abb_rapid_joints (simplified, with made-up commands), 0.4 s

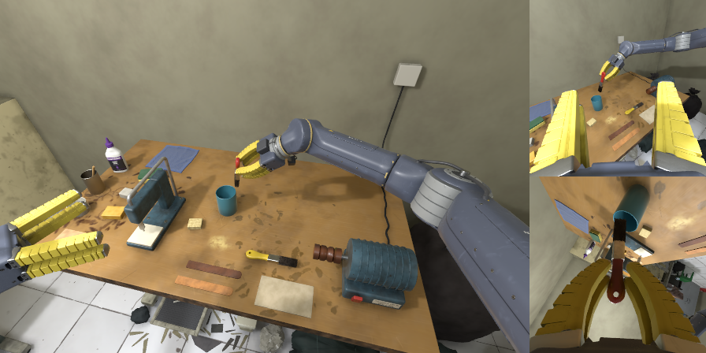R joints 73 15 -80 69 -92 52 102, 728 119 239, 15 77 -62, -93 -9 -35, 23. L joints -8 25 46 143 -107 87 -48, 378 326 394, 72 -69 -7, -69 -72 5, 110. Camera 104 5 744, 76 5 -65, 6 -100 0
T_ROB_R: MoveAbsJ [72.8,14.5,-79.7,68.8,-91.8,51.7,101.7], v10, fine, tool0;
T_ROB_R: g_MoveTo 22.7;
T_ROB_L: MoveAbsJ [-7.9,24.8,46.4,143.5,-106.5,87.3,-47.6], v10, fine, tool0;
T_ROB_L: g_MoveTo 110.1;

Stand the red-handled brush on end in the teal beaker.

T_ROB_R: MoveAbsJ [72.1,10.7,-80.7,65.9,-93.0,50.4,103.1], v100, fine, tool0;
T_ROB_R: g_MoveTo 0.0;
T_ROB_L: MoveAbsJ [-7.9,24.8,46.4,143.5,-106.6,87.3,-47.5], v10, fine, tool0;
